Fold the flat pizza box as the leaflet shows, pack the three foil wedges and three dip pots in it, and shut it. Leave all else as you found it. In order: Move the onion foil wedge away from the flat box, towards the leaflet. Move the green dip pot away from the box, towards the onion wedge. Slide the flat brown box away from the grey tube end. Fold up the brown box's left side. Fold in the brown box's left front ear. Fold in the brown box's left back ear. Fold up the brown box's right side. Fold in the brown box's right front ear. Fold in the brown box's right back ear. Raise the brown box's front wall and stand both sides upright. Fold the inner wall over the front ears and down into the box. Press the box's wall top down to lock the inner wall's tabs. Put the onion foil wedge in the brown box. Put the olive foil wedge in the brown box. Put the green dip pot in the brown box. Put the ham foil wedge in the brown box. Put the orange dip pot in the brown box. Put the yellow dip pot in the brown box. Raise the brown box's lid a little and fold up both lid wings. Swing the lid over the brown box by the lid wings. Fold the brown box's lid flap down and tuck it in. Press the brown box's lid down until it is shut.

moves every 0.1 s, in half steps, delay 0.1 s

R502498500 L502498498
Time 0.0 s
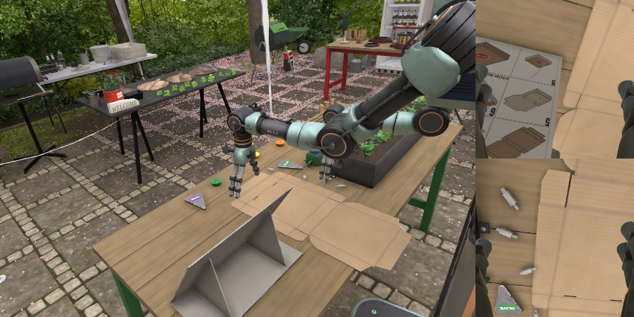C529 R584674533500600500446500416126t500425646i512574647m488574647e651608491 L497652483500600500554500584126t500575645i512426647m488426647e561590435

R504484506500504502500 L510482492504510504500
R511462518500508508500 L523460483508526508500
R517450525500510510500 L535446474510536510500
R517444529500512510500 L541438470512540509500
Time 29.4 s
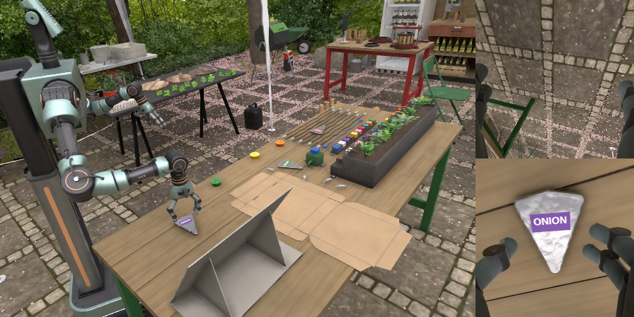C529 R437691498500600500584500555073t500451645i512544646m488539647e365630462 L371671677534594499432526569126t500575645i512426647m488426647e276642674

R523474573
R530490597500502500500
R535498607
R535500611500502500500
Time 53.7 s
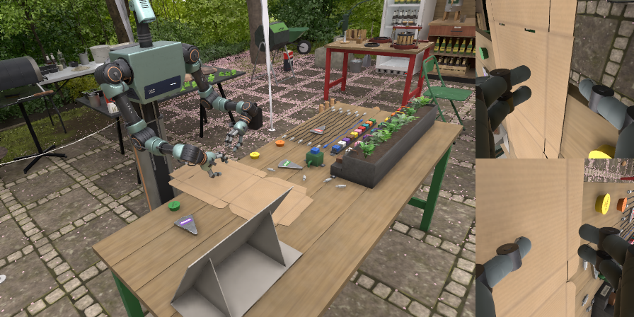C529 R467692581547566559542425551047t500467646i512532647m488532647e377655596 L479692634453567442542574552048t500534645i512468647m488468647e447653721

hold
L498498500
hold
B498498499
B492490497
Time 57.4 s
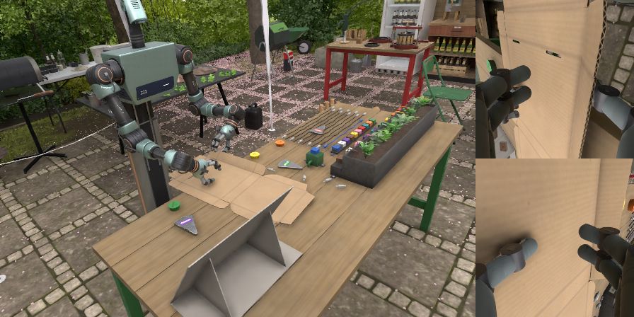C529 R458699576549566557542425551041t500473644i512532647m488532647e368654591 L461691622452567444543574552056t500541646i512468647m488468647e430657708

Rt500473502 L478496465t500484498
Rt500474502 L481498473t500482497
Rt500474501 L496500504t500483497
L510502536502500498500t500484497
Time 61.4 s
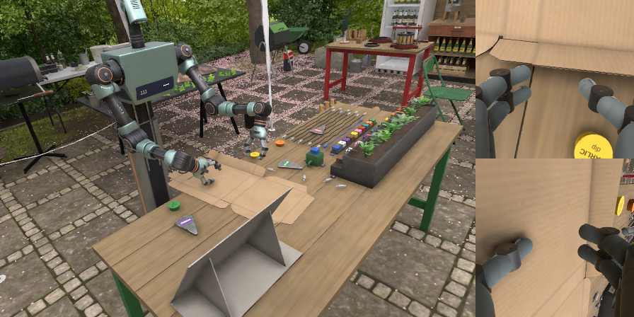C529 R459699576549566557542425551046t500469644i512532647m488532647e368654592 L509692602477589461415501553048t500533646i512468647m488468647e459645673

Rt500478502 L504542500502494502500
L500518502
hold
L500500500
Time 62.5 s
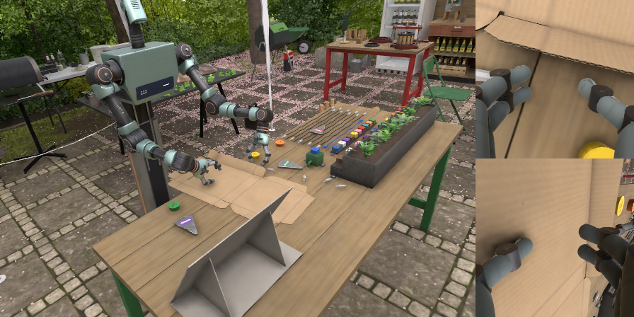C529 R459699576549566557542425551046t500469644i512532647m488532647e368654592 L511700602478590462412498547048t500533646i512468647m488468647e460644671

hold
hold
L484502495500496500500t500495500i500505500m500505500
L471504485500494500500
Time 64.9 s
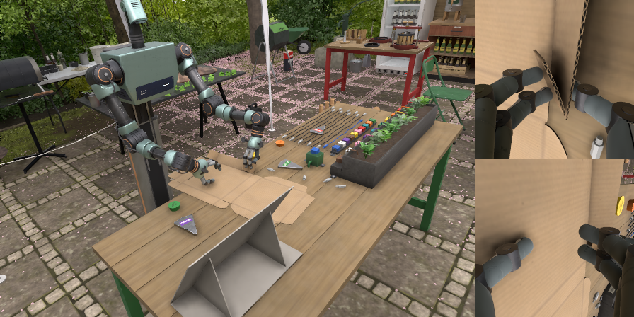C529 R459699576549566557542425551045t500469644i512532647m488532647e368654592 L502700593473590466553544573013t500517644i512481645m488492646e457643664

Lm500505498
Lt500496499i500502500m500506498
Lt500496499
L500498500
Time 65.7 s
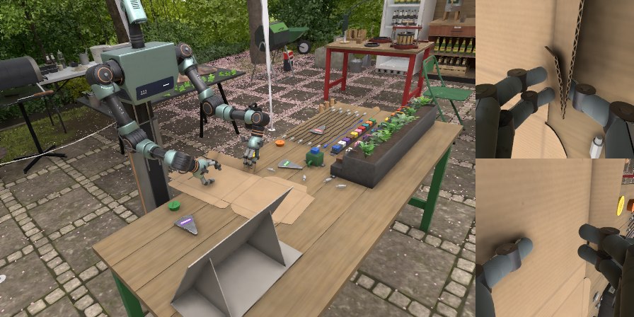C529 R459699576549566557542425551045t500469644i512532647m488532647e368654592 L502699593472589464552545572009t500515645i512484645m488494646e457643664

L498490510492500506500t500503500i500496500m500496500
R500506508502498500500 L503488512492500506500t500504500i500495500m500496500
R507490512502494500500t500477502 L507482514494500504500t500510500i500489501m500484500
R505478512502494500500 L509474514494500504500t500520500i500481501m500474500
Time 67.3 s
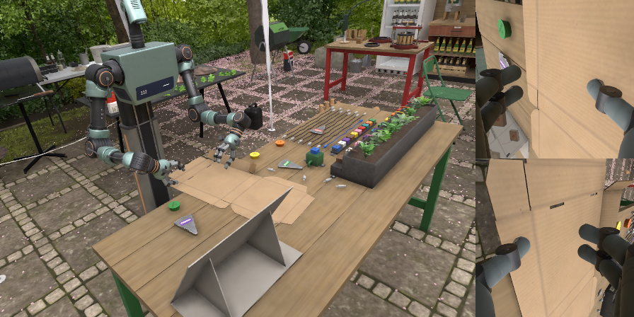C529 R416691565546567558541426552049t500466646i512532647m488532647e328655581 L467689582454566440540575552066t500542645i512459647m488459646e436654670

R487508485 L484520499
hold
hold
hold
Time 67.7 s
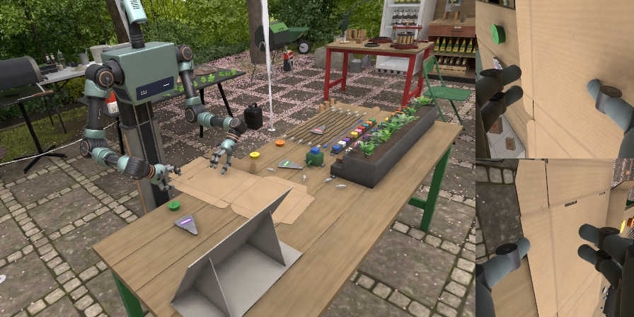C529 R413693561546567559541425552049t500466646i512532647m488532647e324653577 L464693581454566440541575552066t500542645i512459647m488459646e431654669

hold
R500500502
R500500504 L498498504
hold
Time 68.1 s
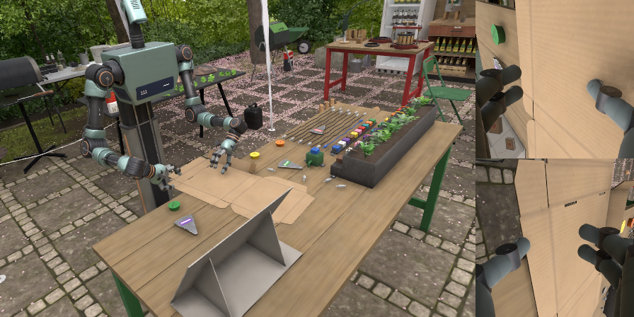C529 R413693561546567559541425552049t500466646i512532647m488532647e324653577 L464693581454566440541575552066t500542645i512459647m488459646e431654669

hold
hold
R500522502 L500500502
R500544502 L500502502500502502500
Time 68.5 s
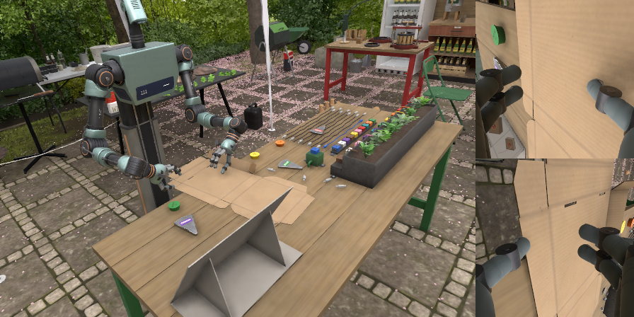C529 R413694562546567559541426552049t500466646i512532647m488532647e324653577 L464693582454566440541575552066t500542645i512459647m488459646e431654670

R500552502 L500504502
R504546504 L500506502
R511530516 L500510502
R517510527 L500516504
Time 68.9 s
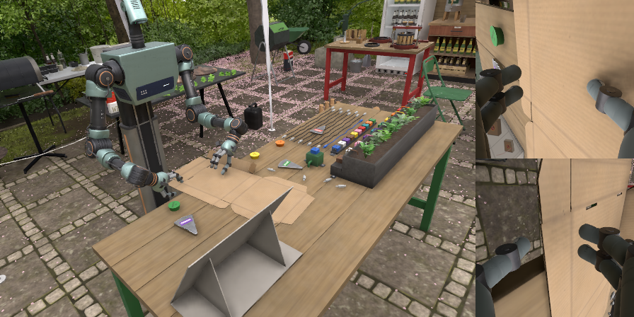C529 R414704562546567559541425552049t500466646i512532647m488532647e328654580 L464695582453566441540575552066t500542645i512459647m488459646e432654670

R521500533498500500500 L502520504
R521496531 L502522504
R513492517 L500518502t500505501
R504486502 L498512500t500509502
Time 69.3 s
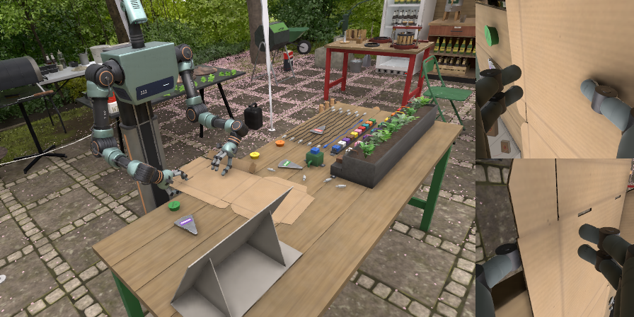C529 R419705569546567558541426553049t500466646i512532647m488532647e332656585 L465698583453566441541575552058t500534644i512459647m488459646e433654670

R498474496 Lt500512502
R496464496t500502500 Lt500515502
R498460500t500504499 Lt500517502
R504458506 Lt500519502
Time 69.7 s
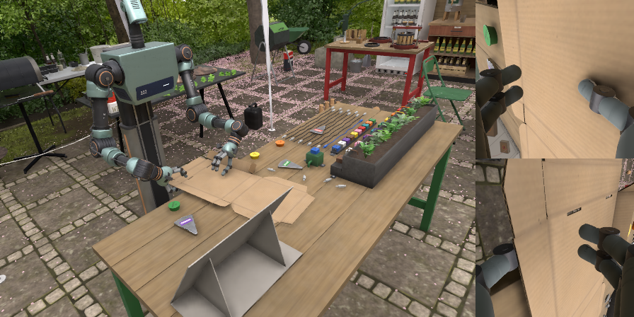C529 R418699568546567558541426553052t500463646i512532647m488532647e331656585 L465698582453566441541575552056t500533644i512459647m488459646e433654670

R511462514t500506499 Lt500521502
R515468519t500507499 Lt500524502
R519474523t500509499 Lt500526502
R523478527t500512499 Lt500527501
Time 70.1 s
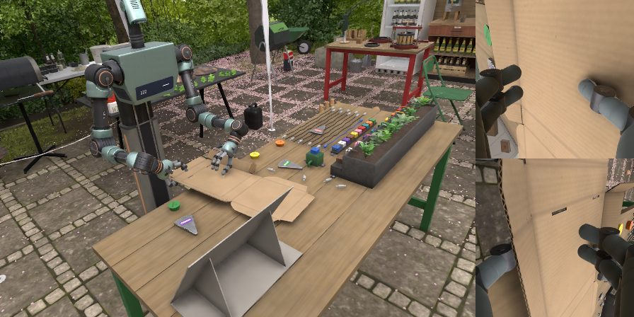C529 R420693570546567558542426553056t500459646i512532647m488532647e331656585 L465697582454566441541575552057t500533644i512459647m488459646e433654670

R527484531t500515498 Lt500528501
R529490533t500517498 Lt500528500
R529496531t500518498 Lt500528500
R521500523t500519497 Lt500527499
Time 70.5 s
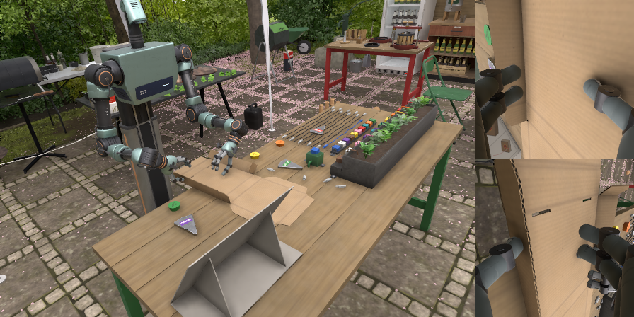C529 R424691576546568558542426553054t500460646i512532647m488532647e335658591 L465697582454566441541575552062t500539645i512459647m488459646e433654670

R496500502t500518497 Lt500527499
R467504481498500500500t500515497
R449514488492500506500
R444522508485500513500t500504499
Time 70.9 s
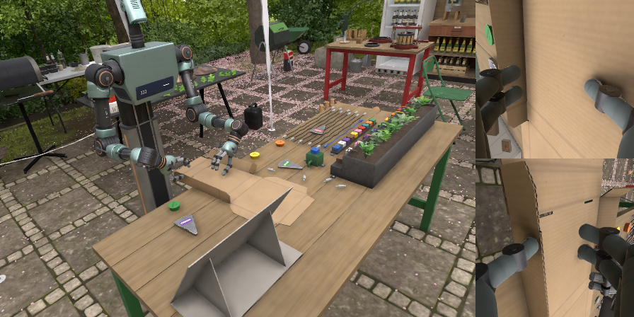C529 R421692575545569557542428554038t500476644i512532647m488532647e333658591 L465697582454566441541575552063t500539645i512459647m488459646e433654670

R443526522481500517500t500500501 Lt500527498
R449522530481500515500t500497501
R482498537486500511500t500495502
R518472537t500493501
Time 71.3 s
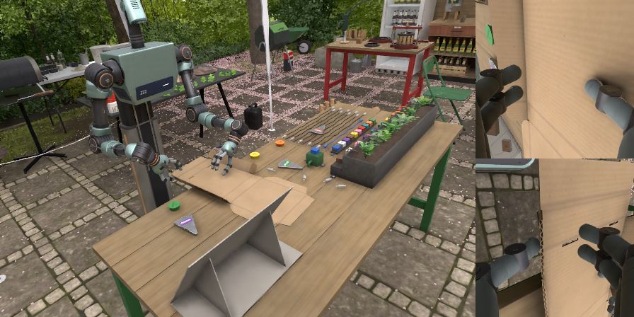C529 R409696580537580547550440563038t500476644i512532647m488532647e324657598 L465697582454566441541575552064t500540645i512459647m488459646e433654670

R539464526t500493501
R547472514t500494501
R552478500
R551486486t500498500
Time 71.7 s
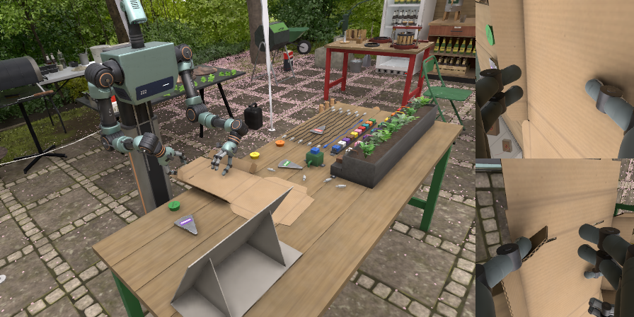C529 R417690585536581546550441564048t500466646i512532647m488532647e335659608 L465696582454566441541575552064t500540645i512459647m488459646e433654670

R547494474 Lt500525498
R539500470
R523502479t500501500
Lt500525499
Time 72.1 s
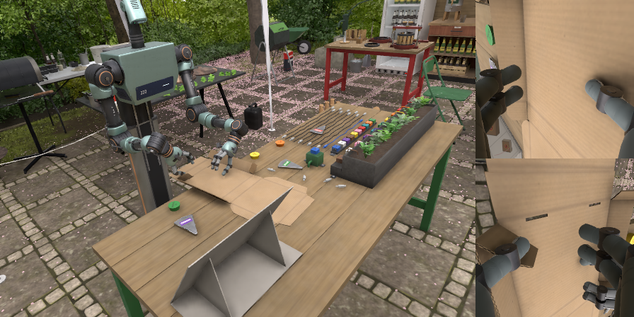C529 R426689580536581546550441564049t500465646i512532647m488532647e346659604 L465697582454566441541575552064t500540644i512459647m488459646e433654670

Rt500501500
hold
hold
hold
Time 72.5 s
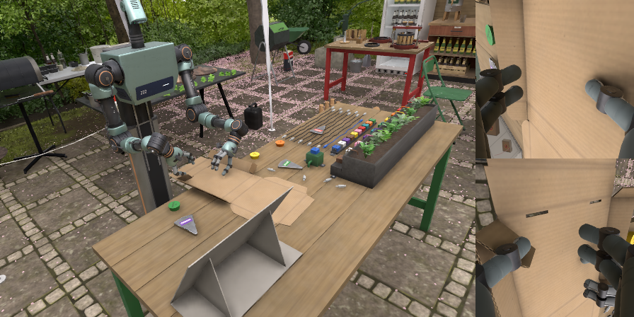C529 R426689579536581546550441564048t500466646i512532647m488532647e347659603 L465697582454566441541575552064t500540644i512459647m488459646e433654670

R502502498 Lt500525500
R504502498
hold
hold
hold
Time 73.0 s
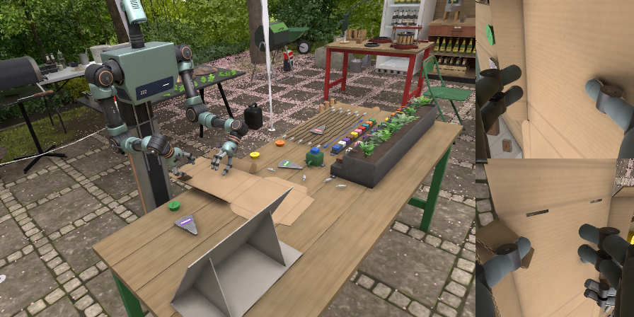C529 R427689579536581546550442564048t500467646i512532647m488532647e347659602 L465697582454566441541575552064t500540645i512459647m488459646e433654670

R493476474502502500500
R490454448502506504500
R511460431509524514500 Lt500525499
R541484428515542521500
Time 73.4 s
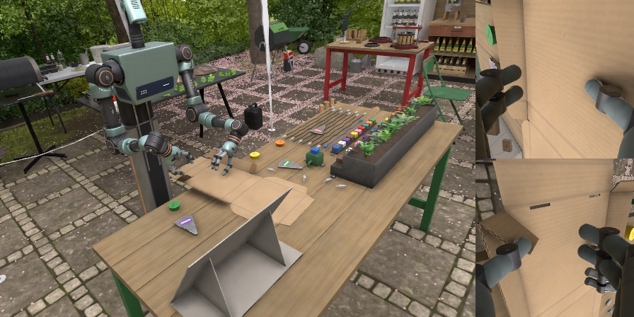C529 R425684574537581545552442562048t500467646i512532647m488532647e345659595 L465697582454566441541575551063t500540645i512459647m488459646e433654670

R561498425517552527500
R569502423519558531500
R569504423519560531500
R565506425517560531500
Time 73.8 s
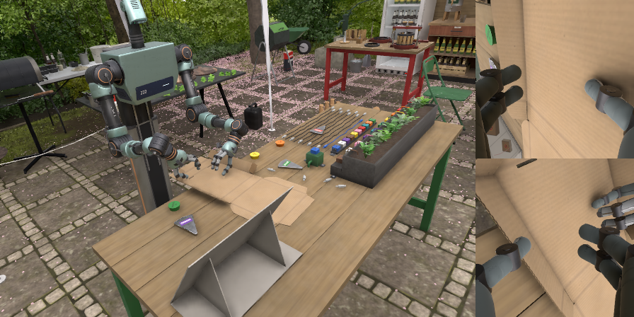C529 R437682557537582543581449529048t500467646i512532647m488532647e356655581 L465697582454566441541575552063t500540645i512459647m488459646e433654670

R561510427517562531500 Lt500524499
R551514432517562529500
R541516436517562527500
R535518438515562527500
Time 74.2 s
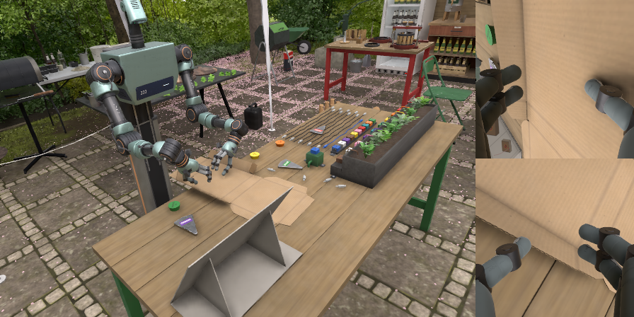C529 R449684541536585538593469482048t500467646i512532647m488532647e370647570 L465697582454566441541575552063t500539645i512459647m488459646e433654670

R531522437515564527500
R527524441513562527500
R522528449511554524500
R520534459509544518500
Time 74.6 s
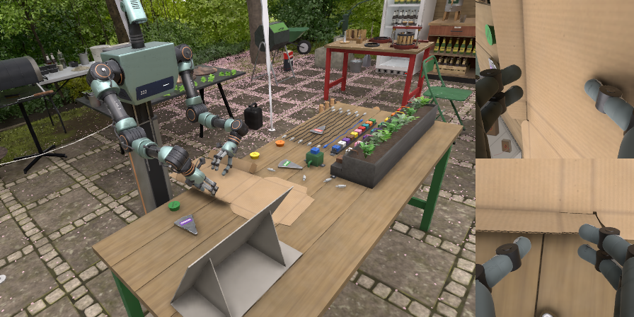C529 R456689527535588533578492438048t500467646i512532647m488532647e378639562 L465697582454566441541575552063t500539645i512459647m488459646e433654670

R511544476506526510500
R504548492502510504500
R500532498
R502510500 Lt500525499
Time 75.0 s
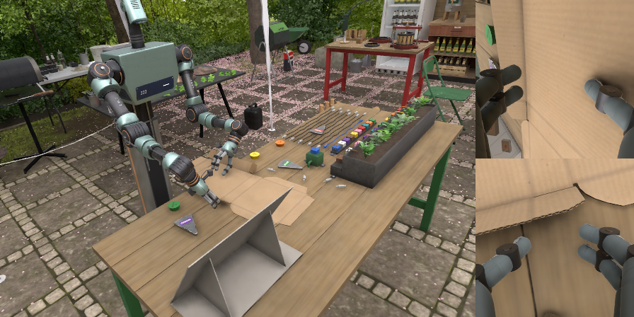C529 R458698521533589530563502423048t500467646i512532647m488532647e383632558 L465697582454566441541575552063t500539645i512459647m488459646e433654670

hold
hold
hold
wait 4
R503500516500502502500t500505500i500495500m500495500
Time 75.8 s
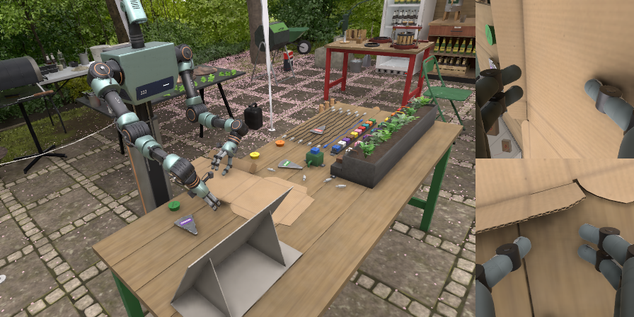C529 R459700521534589530563502423048t500467646i512532647m488532647e384632558 L465697582454566441541575552063t500539645i512459647m488459646e433654670

R507502532
R518502543494490496500t500505500i500495500m500495500
R522502543488472491500t500505500i500495500m500495500
R518498537481448483500t500505500i500495500m500495500
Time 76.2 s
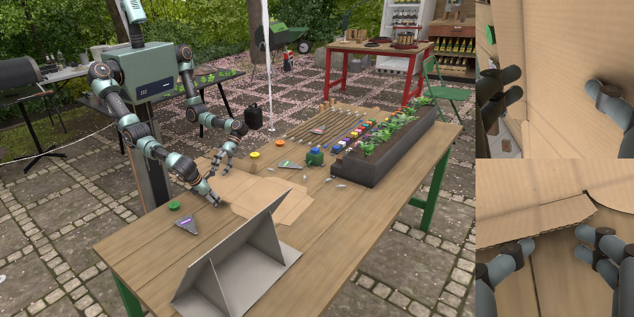C529 R460700527533590529565500424039t500471646i512528647m488527647e383635563 L465697582454566441541575552063t500539645i512459647m488459646e433654670

R509494528475426477500t500505500i500495500m500495500
R503492524473414473500t500505500i500495500m500495500
R497494524471408473500t500505500i500494500m500495500
R493496522469406471500t500505500i500499500m500495500
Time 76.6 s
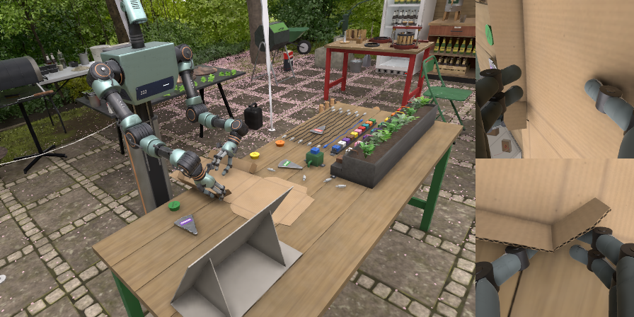C529 R463699533533590530592477467029t500477645i512525647m488522646e384638567 L465697582454566441541575552063t500539645i512459647m488459646e433654670

R491498520471406471500t500499500m500495500
R487500517475414475500t500499500m500495500
R486502511477424477500t500498500m500495500
R488504505483442483500m500495500
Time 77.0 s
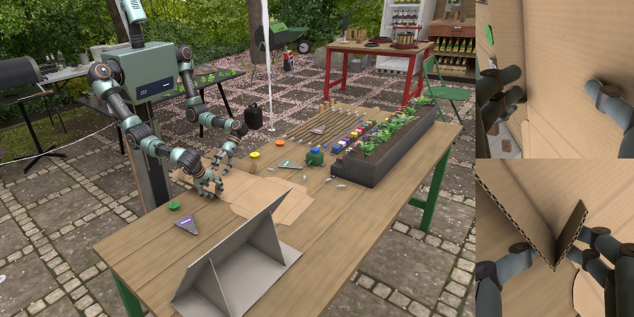C529 R461698538530590532583459538025t500479646i512525647m488517647e383640570 L465697582454566441541575552063t500539645i512459647m488459646e433654670

R490504500491462488500m500495500
R494502496496476494500m500495500
R494502496498488498500m500495500
R496502496m500495500
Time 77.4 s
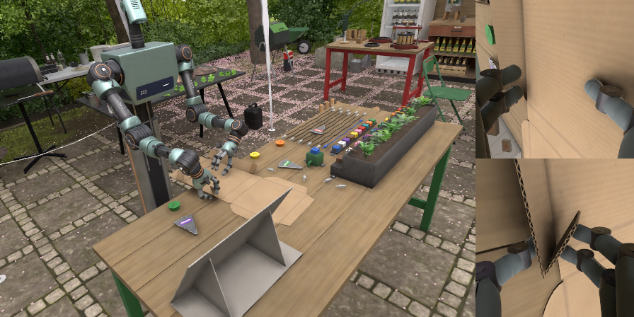C529 R459699538528590534562456566022t500478646i512525647m488511647e382640569 L465697582454566441541575552063t500540645i512459647m488459646e433654670

R496502498500498500500t500503499i500497499m500498499
R498502498t500509497i500492498m500494497
Rt500514495i500488497m500490495
Rt500508497i500494498m500494497
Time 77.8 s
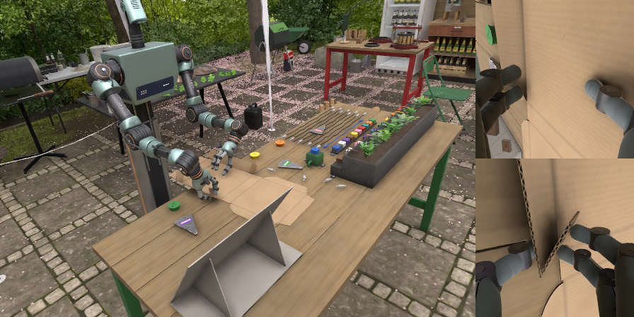C529 R458700538528590534560456567018t500480645i512522646m488509647e382640569 L465697582454566441541575552063t500539645i512459647m488459646e433654670

Rt500504499m500494498
hold
Ri500500501
hold
R500496500
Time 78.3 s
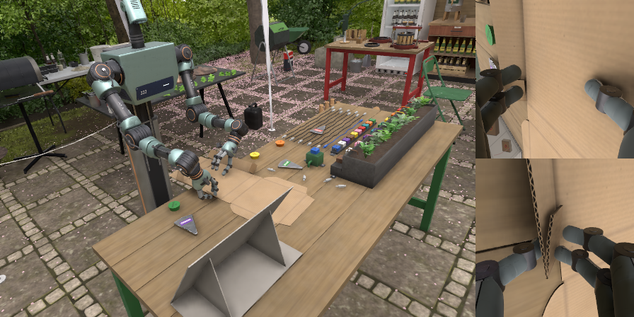C529 R458700538528590534560456567009t500485644i512516645m488506646e382640569 L465697582454566441541575552063t500539645i512459647m488459646e433654670

Rt500503500i500499500m500495499
hold
Rt500504499i500499500
Rt500505498i500498499m500495498
Rt500506498i500498500
hold
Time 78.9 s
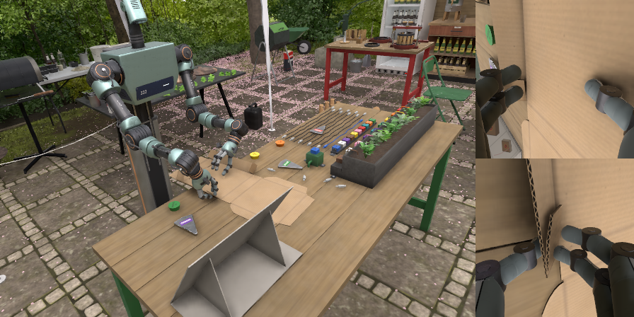C529 R458699538528590534560456567007t500485645i512514645m488505646e381640569 L465697582454566441541575552063t500539645i512459647m488459646e433654670

Rt500504499
R498498498502500498500t500501500m500498500
R494494498506502496500t500499500i500501500m500501500
R492492496508502494500t500498500i500503500m500502500
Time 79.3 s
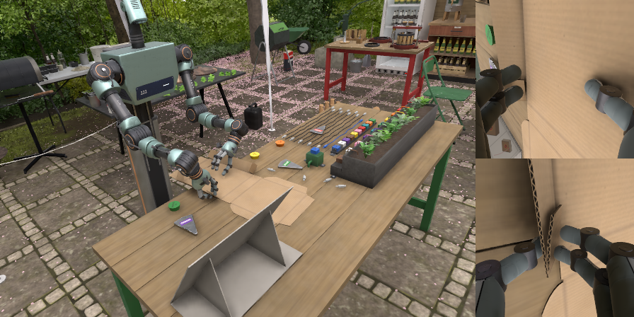C529 R458699538529589535559455567007t500485645i512513645m488506647e381641569 L465697582454566441541575552063t500539645i512459647m488459646e433654670

R492488496508500494500t500497500i500505500m500503500
R488474493510500494500t500496500i500506500m500503499
R481458489510500492500t500488500i500512501m500517499
R476440507510498490500t500478499i500520501m500526499
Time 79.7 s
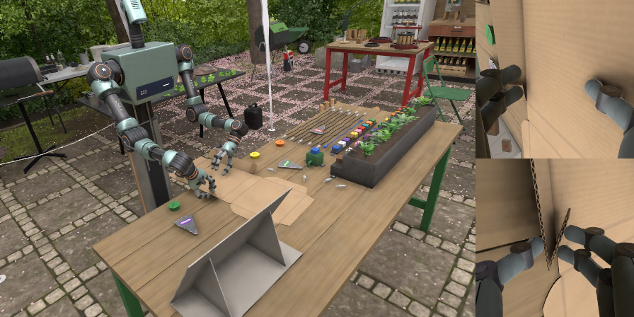C529 R455694536534585540557448563017t500480645i512518645m488510647e378641567 L465697582454566441541575552063t500539645i512459647m488459646e433654670

R474430535511496487500t500475499i500524501m500527500
R454444558511496487500t500485500i500517501m500522500
R431466567512496489500i500508500m500512500
R409482574514498491500
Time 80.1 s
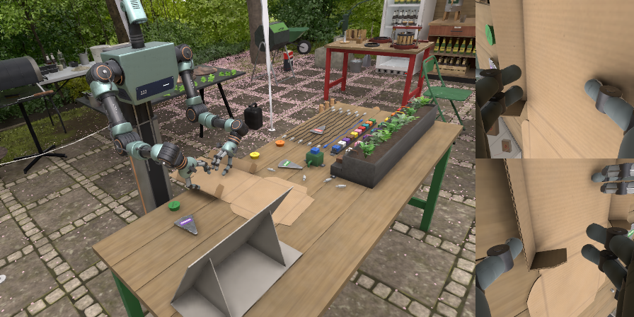C529 R447682545540579547551438560065t500457645i512541647m488538646e368647569 L465697582454566441541575552063t500539645i512459647m488459646e433654670

R399492574514500491500
R395498575512500491500
R397500573512498491500
R399502574512498491500
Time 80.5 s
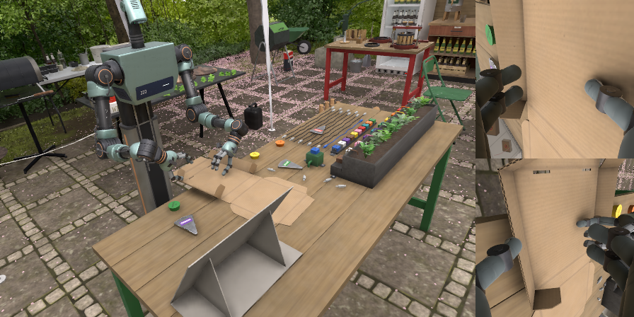C529 R428680560545573552547431556066t500457645i512541647m488541646e341655577 L465697582454566441541575552063t500540645i512459647m488459646e433654670

R403504574512500493500
R421516571512500493500
R445530566512498491500
R467546566510498492500
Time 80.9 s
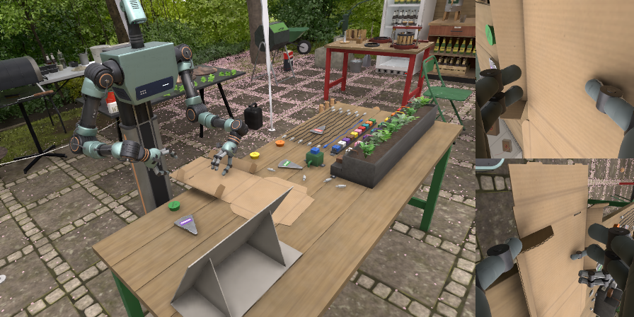C529 R406682578549565559541424549066t500457645i512541646m488541646e311650582 L465697582454566441541575552064t500540645i512459647m488459646e433654670

R483558561510500494500
R494544540
R499516516
Lt500524500
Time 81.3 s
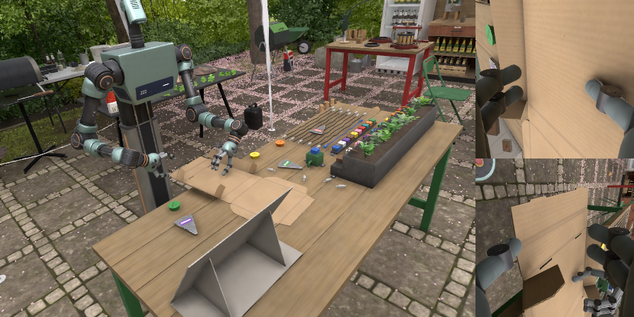C529 R402691590552559562538419545066t500457645i512541646m488541646e306650595 L465697582454566441541575551064t500540645i512459647m488459646e433654670

R502500498
hold
hold
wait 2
R502526498
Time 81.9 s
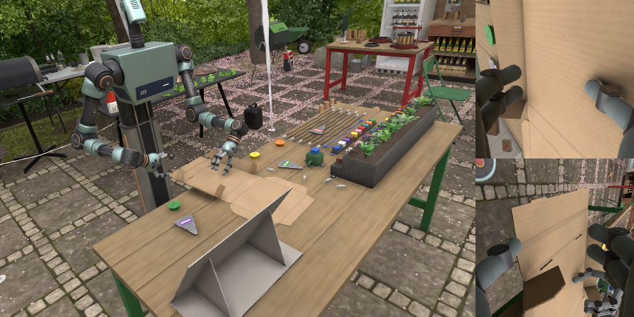C529 R402691589552559562538419545066t500457645i512541646m488541646e306650596 L465697582454566441541575552063t500540645i512459647m488459646e433654670

R502552498 Lt500524499
R500560498
R502556500500498500500
R515534515
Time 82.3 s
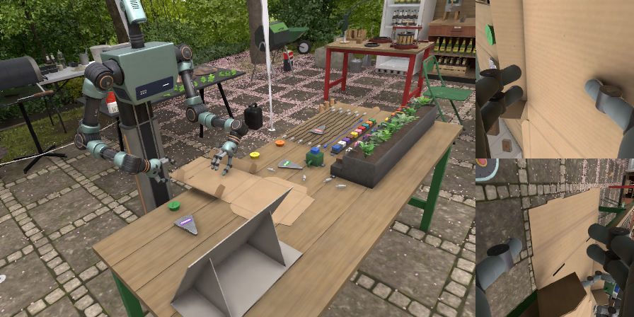C529 R402700589552559562538419545066t500457645i512541646m488541646e309652598 L465697582454566441541575552063t500540645i512459647m488459646e433654670

R530510535
R538498544
R536494542
R523480527
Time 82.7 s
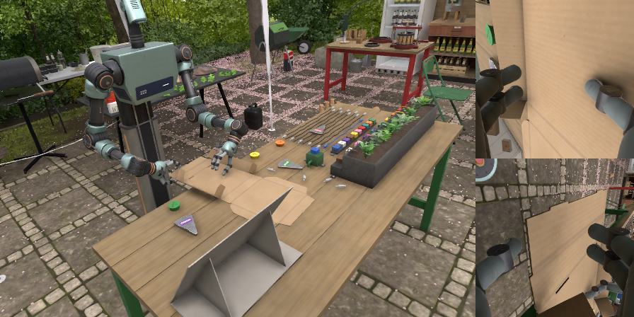C529 R407704595551559563537419546066t500457645i512541646m488541646e316655606 L465697582454566441541575552063t500540645i512459647m488459646e433654670

R506464510
R500450500
R502442498
R510438494t500502500
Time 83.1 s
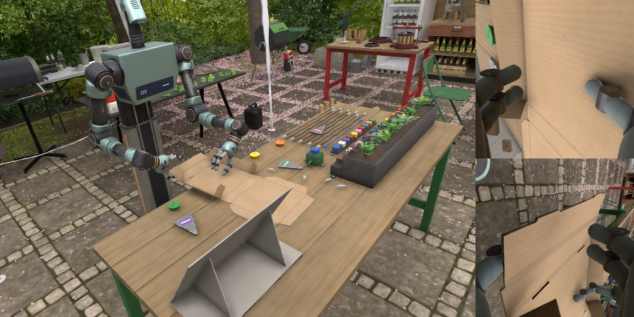C529 R410697599551559562538419546068t500456645i512541646m488541646e318655611 L465697582454566441541575552063t500540645i512459647m488459646e433654670

R518440489t500503500
R523446483
R527452479t500504500
R533460477
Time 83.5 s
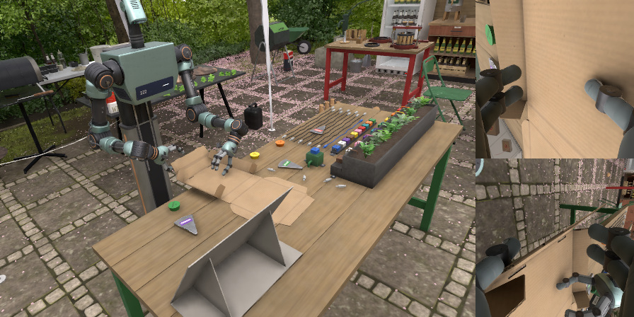C529 R412686597551559562538419546068t500456645i512541646m488541646e320656607 L465697582454566441541575552063t500540645i512459647m488459646e433654670

R535468472
R537476470t500503500
R539484470
R541490468
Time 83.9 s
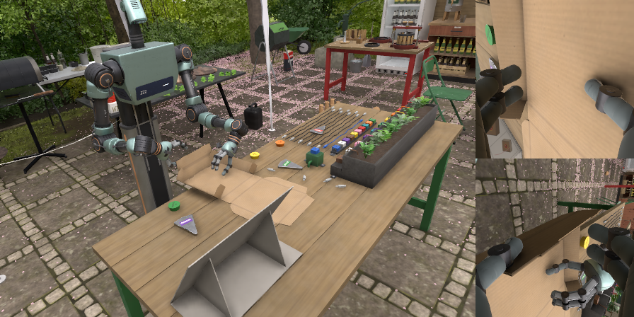C529 R420678591551559562538419545066t500458645i512541646m488541646e328658601 L465697582454566441541575552063t500540645i512459647m488459646e433654670

R535496472
R496502500t500501500
R451508530
R424524541t500499500 Lt500524499
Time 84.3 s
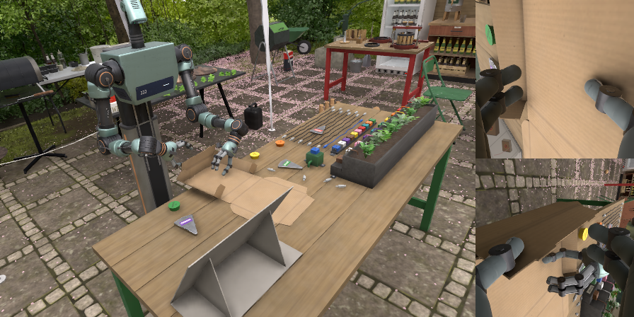C529 R424677587551559563538419545064t500460645i512541646m488541646e333658597 L465697582454566441541575552063t500539645i512459647m488459646e433654670

R421534531 L494516502
R434522505t500498500 L492502496500502502500
R451504478 L488486491500504502500
R456494466 L490474490500504502500
